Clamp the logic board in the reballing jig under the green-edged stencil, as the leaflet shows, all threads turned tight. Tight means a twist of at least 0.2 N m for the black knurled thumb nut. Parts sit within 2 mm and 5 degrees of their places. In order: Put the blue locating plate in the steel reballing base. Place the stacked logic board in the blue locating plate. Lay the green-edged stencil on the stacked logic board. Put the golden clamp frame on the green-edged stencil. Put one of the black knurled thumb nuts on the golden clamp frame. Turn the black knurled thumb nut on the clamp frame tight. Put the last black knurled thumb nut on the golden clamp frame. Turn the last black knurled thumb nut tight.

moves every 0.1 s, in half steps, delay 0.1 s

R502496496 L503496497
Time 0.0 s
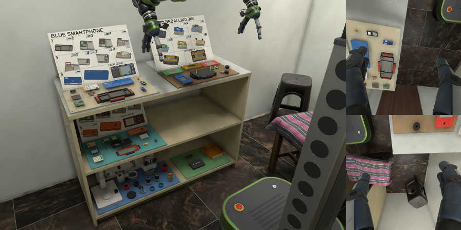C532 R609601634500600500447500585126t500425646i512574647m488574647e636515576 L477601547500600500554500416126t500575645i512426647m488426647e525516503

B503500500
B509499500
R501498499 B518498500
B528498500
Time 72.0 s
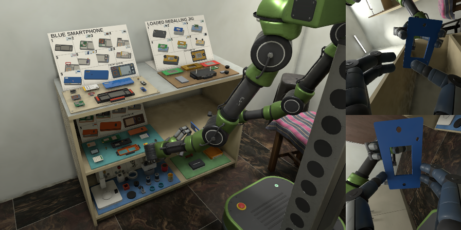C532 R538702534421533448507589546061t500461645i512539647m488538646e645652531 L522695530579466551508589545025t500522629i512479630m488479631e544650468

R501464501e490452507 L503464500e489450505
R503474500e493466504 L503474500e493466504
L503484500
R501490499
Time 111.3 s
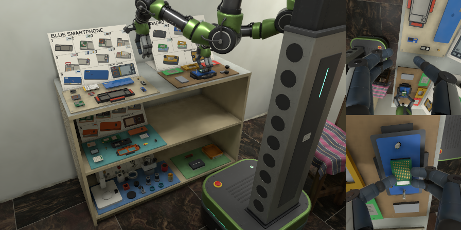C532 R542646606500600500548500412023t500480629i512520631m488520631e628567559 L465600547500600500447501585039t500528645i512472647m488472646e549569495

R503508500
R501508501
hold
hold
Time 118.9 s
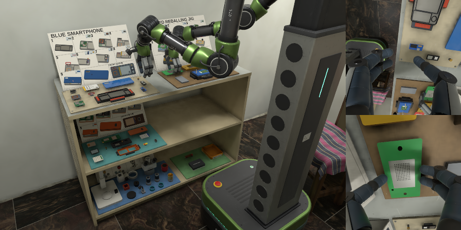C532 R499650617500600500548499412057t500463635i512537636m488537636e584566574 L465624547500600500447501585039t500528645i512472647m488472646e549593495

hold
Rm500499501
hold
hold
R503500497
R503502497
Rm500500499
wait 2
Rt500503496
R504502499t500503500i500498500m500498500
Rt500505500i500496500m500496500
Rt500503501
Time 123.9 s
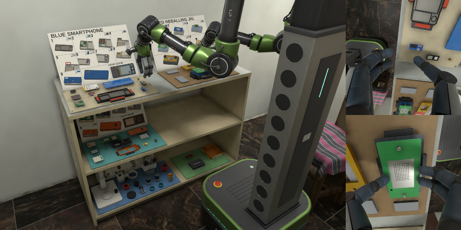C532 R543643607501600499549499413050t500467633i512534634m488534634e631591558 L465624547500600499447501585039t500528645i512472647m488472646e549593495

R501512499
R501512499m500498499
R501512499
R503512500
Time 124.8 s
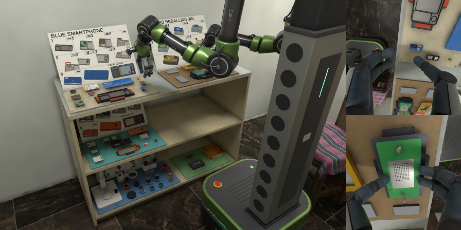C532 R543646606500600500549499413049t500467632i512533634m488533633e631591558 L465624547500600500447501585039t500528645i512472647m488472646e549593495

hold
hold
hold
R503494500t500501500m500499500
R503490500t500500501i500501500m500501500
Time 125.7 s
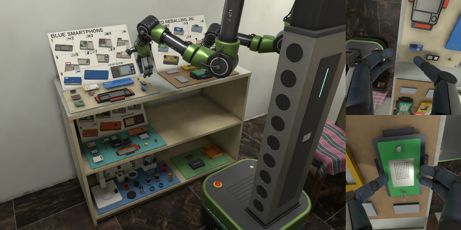C532 R543645607500600499549499413055t500464637i512537638m488537638e631591558 L465624547500600499447501585039t500528645i512472647m488472646e549593495

Rm500501501
hold
R501496499t500499500
R501490499
R501478499
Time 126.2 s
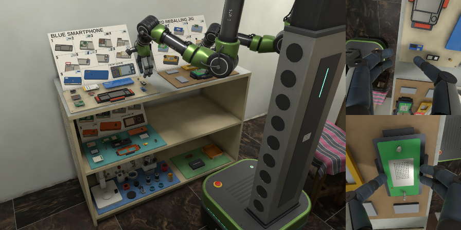C532 R543644606500600499549499413059t500461637i512537639m488537639e631591558 L465624547500600499447501585039t500528645i512472647m488472646e549593495

R503462500
R503456500
R503462500
R501474499
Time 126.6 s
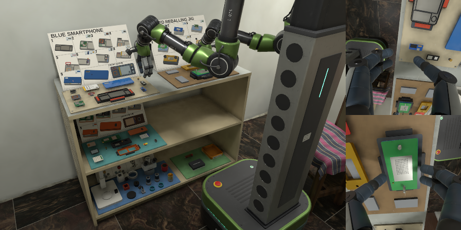C532 R543638607500600499549499413059t500461637i512537639m488537639e631591559 L465624547500600500447501585039t500528645i512472647m488472646e549593495

hold
hold
hold
hold
Rt500499500i500501500m500501500
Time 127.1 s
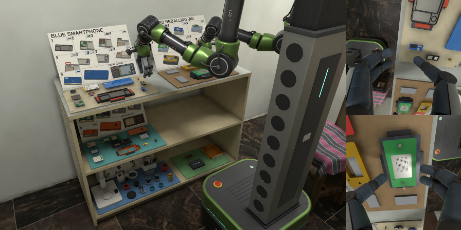C532 R543637606500600499549499413059t500461637i512538639m488538639e631591559 L465624547500600499447501585039t500528645i512472647m488472646e549593495

Rt500494503i500505503m500505503
Rt500483508i500517508m500517508
Rt500474509i500527508m500527508
Rt500474505i500524505m500524505
Ri500519500m500519500
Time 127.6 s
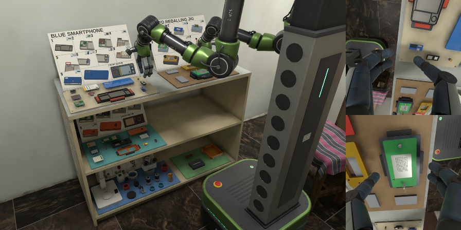C532 R543637606500600499549499413117t500432647i512566648m488566647e631591559 L465624547500600499447501585039t500528645i512472647m488472646e549593495

Rt500489499
Rt500495499
Ri500502500m500502500
Rt500504500i500496500m500495500
R500500506t500512500i500488500m500487500
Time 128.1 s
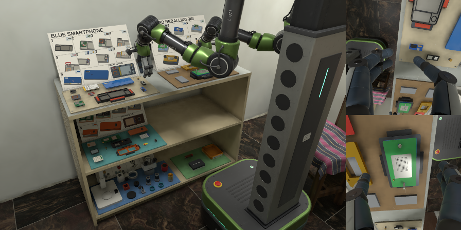C532 R543637606500600499549499413126t500425646i512574647m488574646e631591559 L465624547500600499447501585039t500528645i512472647m488472646e549593495

R495502515t500512500i500488500m500488500
R483508540t500511500i500489500m500489500
R470514567t500511500i500489500m500488500
R454520595t500511500i500489500m500488500
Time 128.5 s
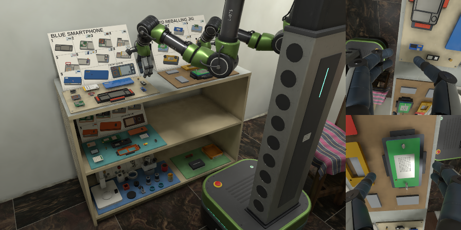C532 R541638610501600499549499413102t500440646i512559647m488558647e627590561 L466624547500600500447501585039t500528645i512472647m488472646e549593495

R445522611t500510500i500490500m500495500
R444522613t500503500i500496500m500495500
R450520602t500503500i500496500
R465514574i500499500
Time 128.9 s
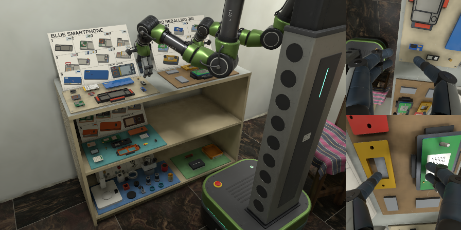C532 R532642627501600499549498413083t500449646i512549647m488549647e614585571 L465624547500600499447501585039t500528645i512472647m488472646e549593495

R479508547i500498500
Rt500502500i500498500m500498500
Rt500504500i500496500m500495500
Rt500501500i500499500m500499500
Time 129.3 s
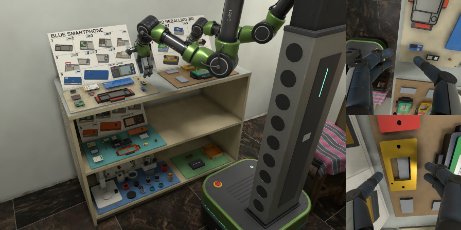C532 R528643635501600499549499413078t500452646i512547647m488547647e610582575 L465624547500600500447501585039t500528645i512472647m488472646e549593495

Ri500501500m500501500
hold
R503498500
R503500500
R503504500
R503512500
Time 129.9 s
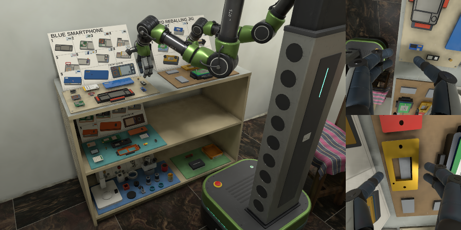C532 R528643635500600499549499413077t500452646i512547647m488546647e610582575 L465624547500600499447501585039t500528645i512472647m488472646e549593495

R500522500500502500500
R500526500
R500522500
hold
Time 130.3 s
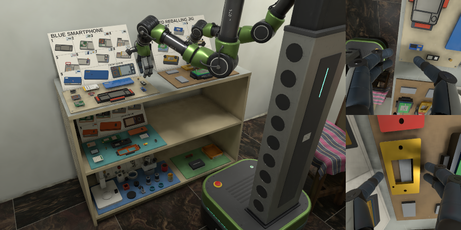C532 R528648636501600499548499412077t500452646i512547647m488546647e609582575 L465624547500600499447501585039t500528645i512472647m488472646e549593495

R503506500
hold
hold
hold
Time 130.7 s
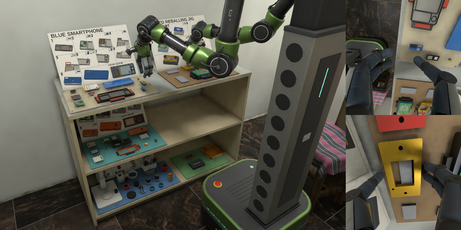C532 R528648636501600499548499412077t500452646i512547647m488546647e609582575 L465624547500600500447501585039t500528645i512472647m488472646e549593495

Rt500503500i500496500m500496500
Rt500511500i500488500m500488500
Rm500488500
Rt500502500i500499500m500499500
Rt500502499i500499499m500499499
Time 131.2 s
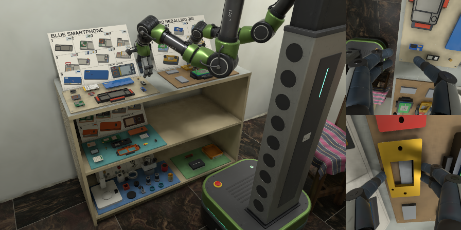C532 R528648636501600499548499412064t500459646i512540647m488540647e609582575 L465624547500600500447501585039t500528645i512472647m488472646e549593495

Rt500507498i500496499m500495499
Rt500510498i500492499m500492499
hold
Rt500511499i500490499m500489499
hold
Ri500490499
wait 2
R501488499
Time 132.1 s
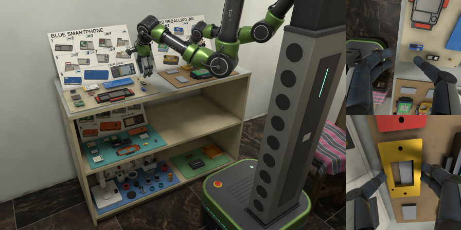C532 R528648636501600499548499412061t500460645i512539647m488539646e609582575 L465624547500600499447501585039t500528645i512472647m488472646e549593495

R501476499
R503452497
R504434493
R515436475
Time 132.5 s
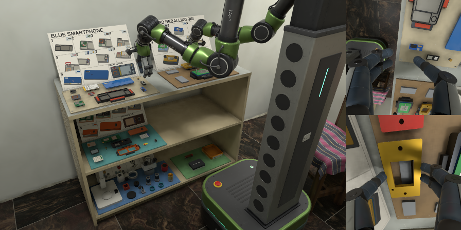C532 R528641635500600499548499412061t500460645i512539647m488538646e610582575 L465624547500600499447501585039t500528645i512472647m488472646e549593495

R527450450
R545470417
R559484390
R565494379
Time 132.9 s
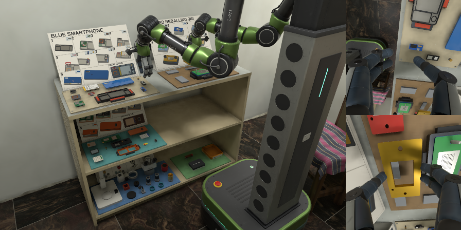C532 R534636624500600500548500412061t500460645i512539647m488538646e618587568 L465624547500600499447501585039t500528645i512472647m488472646e549593495

R562498382
R548498411
R532498440
R518498469
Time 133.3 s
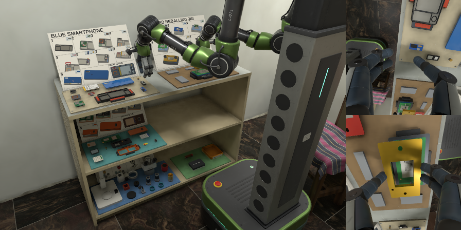C532 R542636609500600500548500412061t500460645i512539647m488538646e629591560 L466624547500600500447501585039t500528645i512472647m488472646e549593495

hold
R504500496
hold
hold
R501500499
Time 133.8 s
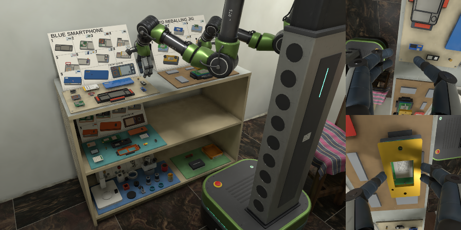C532 R543636607501600499548499412061t500460645i512539647m488538646e630591559 L465624547500600500447501585039t500528645i512472647m488472646e549593495

hold
R501504499499498501500
R501508499
R503510500
R503512500
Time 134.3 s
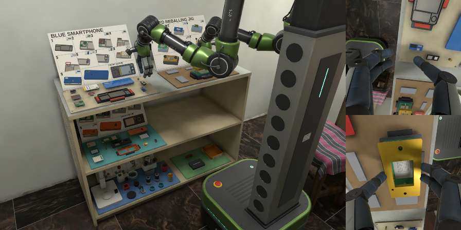C532 R543638607500600499549499413061t500460645i512539647m488538646e630591559 L465624547500600499447501585039t500528645i512472647m488472646e549593495

R501512499
R503512497
R501510499
R503510500
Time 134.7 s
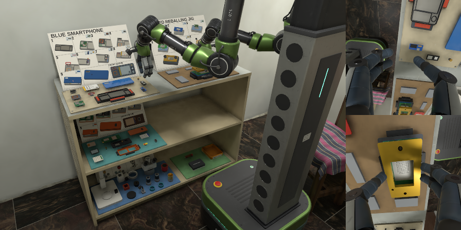C532 R543640607500600499549499413061t500460645i512539647m488538646e631591559 L465624547500600499447501585039t500528645i512472647m488472646e549593495

R503510500
R503512500
R501512499
R501512499
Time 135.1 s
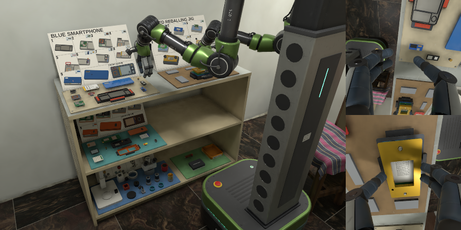C532 R543642607500600499549499413061t500460645i512539647m488538646e631591559 L465624547500600499447501585039t500528645i512472647m488472646e549593495

R501512499
R501512499
hold
R503504500
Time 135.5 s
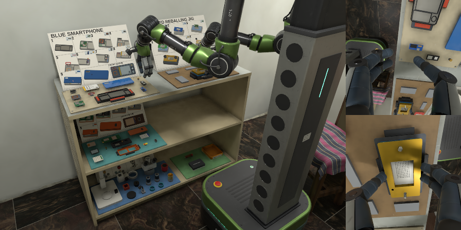C532 R543644607500600499549499413061t500460645i512538646m488538646e631591559 L465624547500600500447501585039t500528645i512472647m488472646e549593495

R503498500
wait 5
Rt500508499i500494499m500494499
Rt500502500i500499500m500498500
Rt500499500i500501500m500501500
Rt500498500i500502500m500502500
Rt500497500i500503500m500503500
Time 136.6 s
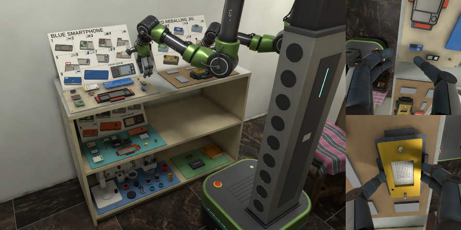C532 R543644607500600499549499413066t500458645i512541646m488541646e631591559 L465624547500600500447501585039t500528645i512472647m488472646e549593495

R501500499t500495500i500505500m500506500
Ri500505500m500505500
hold
hold
hold
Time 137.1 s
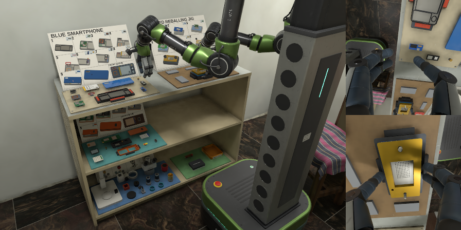C532 R543644607500600499549499413075t500454645i512545646m488545646e631591559 L465624547500600499447501585039t500528645i512472647m488472646e549593495

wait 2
R501496499 L501496499
R501488499e500490500 L501488499e499490501
R501474499e500476500 L501474499e499476501
R503458500e500460500 L503458500e500460500
R503444500e499450501 L503442500e499450501
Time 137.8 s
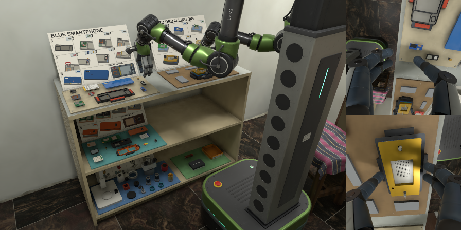C532 R543641607500600499549499413075t500454645i512545646m488545646e631588559 L465621547500600499447501585039t500528645i512472647m488472646e548590495

R503434500e499446501 L503432500e496446501
R503434500e499444501 L503434500e496444501
R501438499e499444501 L501440499e499444501
R501444499e499444501 L501444499e500444500
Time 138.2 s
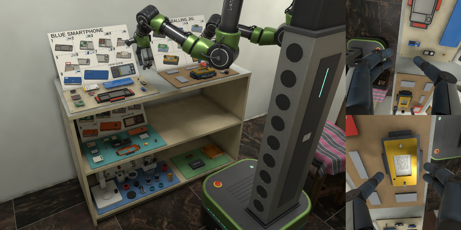C532 R543631607500600499549499413075t500454645i512545646m488545646e631579559 L465611547500600500447500585039t500528645i512472647m488472646e548581495

R501442499e499444501 L501442499e499444501
R501444499e499444501 L503444500e500444500
R503444500e499444501 L503444500e500444500
R503444500e499444501 L504444499e500444500
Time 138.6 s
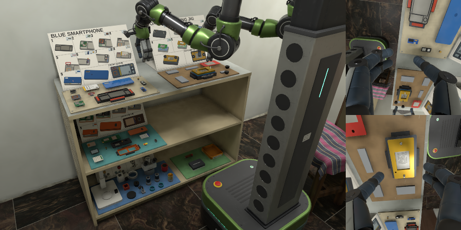C532 R543621607500600499549499413075t500454645i512545646m488545646e631570559 L465601547500600500447501585039t500528645i512472647m488472646e548572495

R503444500e500444500 L503444497e500444500
R501448499e500444500 L501446499e500444500
R501458499e500446500 L501456499e501446499
R501474499e500462500 Le501462499
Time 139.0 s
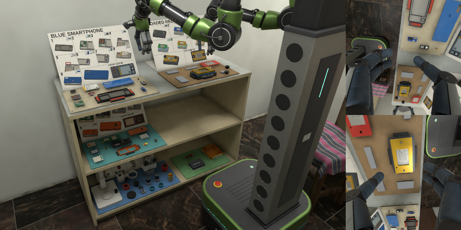C532 R543613607500600499549499413075t500454645i512545646m488545646e631561559 L465593547500600499447501585039t500528645i512472647m488472646e548563495

hold
hold
R503496500
L503496500
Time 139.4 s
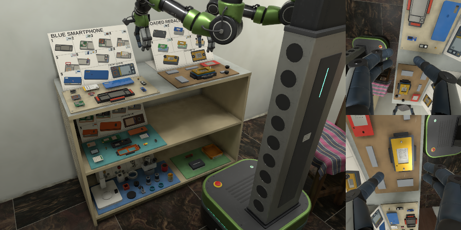C532 R543611607500600499549499413075t500454645i512545646m488545646e631559559 L465591547500600499447501585039t500528645i512472647m488472646e549560495

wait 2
R508504503500506500500t500507500i500493500m500493500
R520512509500514500500t500513500i500488500m500488500
R544532527500536500500t500512500i500488500m500488500
R571552546500558500500t500512500i500488500m500488500
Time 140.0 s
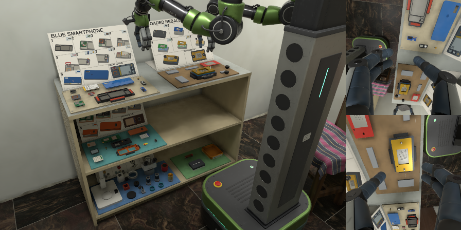C532 R544612608500600498544499410058t500462645i512538647m488538646e632559559 L465591547500600500447501585039t500528645i512472647m488472646e549560495

R597574565500580500500t500503500i500498500m500498500
R615590576499594501500t500506499i500495499m500495499
R625596583497602500500t500501500i500499500m500499500
R626598585497604500500t500505500i500496500m500496500
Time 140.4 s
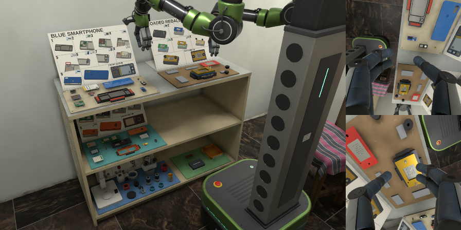C532 R562627620499600497494497400042t500470645i512530646m488530646e635559559 L465591547500600500447501585039t500528645i512472647m488472646e549560495

R619592580499598499500t500501501m500498501
R607582570499588499500t500503500m500498500
R580560551500566497500t500499500m500499500
R551536534500542497500
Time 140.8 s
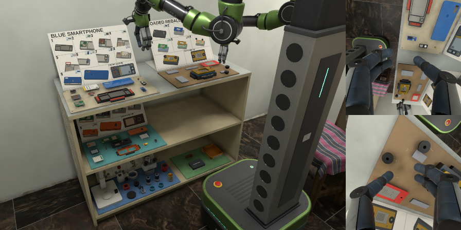C532 R579641632497600496447495415038t500473645i512528646m488528646e633558564 L465591547500600500447501585039t500528645i512472647m488472646e549560495

R526518516500522497500
R512506507
hold
hold
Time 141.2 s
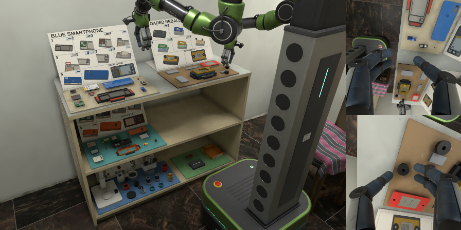C532 R582643635498600496439496421039t500471645i512527646m488528646e632558566 L465591547500600499447501585039t500528645i512472647m488472646e549560495

hold
R501502499
R501506499
R501516499
R500524497501498501500
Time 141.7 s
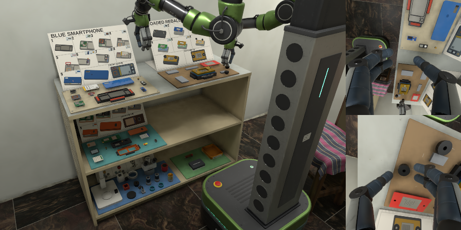C532 R582644635498600496439496421039t500471645i512527646m488528646e631558567 L465591547500600499447501585039t500528645i512472647m488472646e549560495

R500524497
R500518500
R500510500
hold
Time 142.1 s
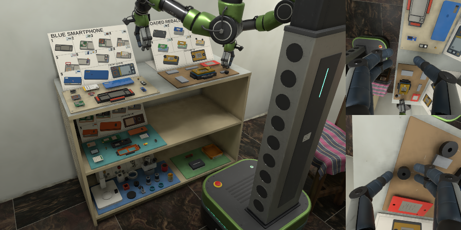C532 R582648635498600497440496420039t500471645i512527646m488528646e631558567 L465591547500600499447501585039t500528645i512472647m488472646e549560495

hold
hold
Rt500504500i500496500m500496500
Rt500512500i500489500m500488500
Ri500489500
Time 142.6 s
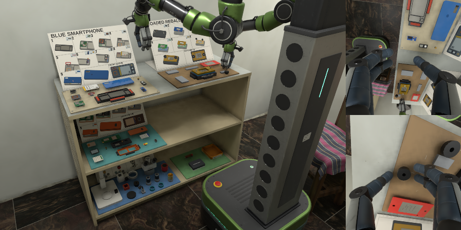C532 R582648635498600497440496420035t500473645i512526646m488526646e630558567 L465591547500600499447501585039t500528645i512472647m488472646e549560495

Rt500512500i500488500m500488500
Rt500502499i500498499m500498499
Rt500504498i500498499m500497499
Rt500508496i500495497m500495497
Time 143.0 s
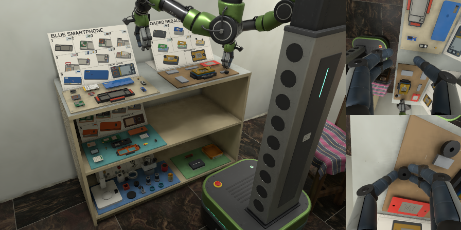C532 R582648635498600497440496420019t500482645i512518646m488517647e630558567 L465591547500600499447501585039t500528645i512472647m488472646e549560495

Rm500495498
Ri500494498m500494498
hold
hold
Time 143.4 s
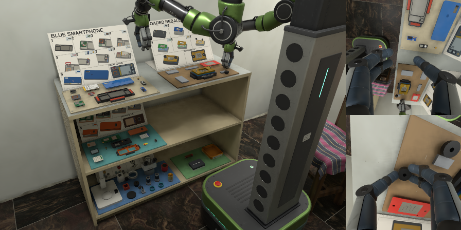C532 R582648635498600497440496420017t500483645i512517646m488517646e630558567 L465591547500600499447501585039t500528645i512472647m488472646e549560495

R501490499
R501478499
R501454499
R500434497499498501500
R492430491500486500500
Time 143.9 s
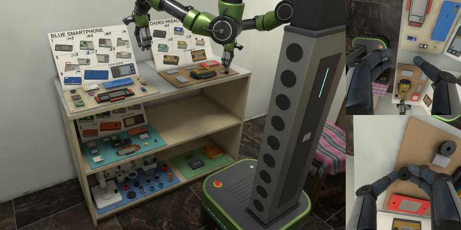C532 R582642634497600497440496420017t500483645i512517646m488517646e632558566 L465591547500600499447501585039t500528645i512472647m488472646e549560495

R478440482500470500500
R459462468500442500500
R442482456500420500500
R428492447497402497500
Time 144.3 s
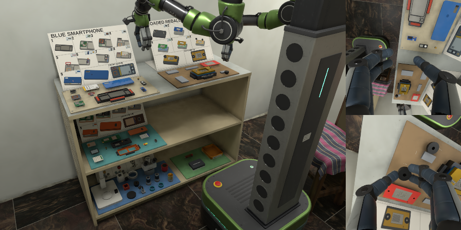C532 R577635631498600496457496410017t500483645i512517646m488517646e635559562 L466591547500600499447501585039t500528645i512472647m488472646e549560495

R421498442493394496500
R417498441493390496500
R417498441493390498500
R423498444496396501500
